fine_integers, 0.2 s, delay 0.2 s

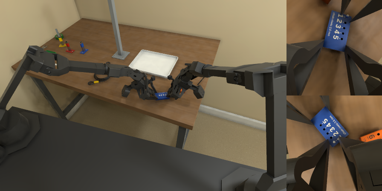R 447 -123 26, 5 46 -89, 100 -9 1, 19. L 434 -54 17, 20 -53 -82, -93 -37 1, 39. Camera -142 -215 669, 63 25 -74, 30 -95 -6
44679,-12341,2558,-20520,-18703,-5096,1856,43376,-5448,1687,22441,-15240,6932,3897

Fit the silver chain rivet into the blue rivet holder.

44690,-12394,2528,-20524,-18752,-5084,0,43374,-5465,1708,22428,-15267,6937,2897
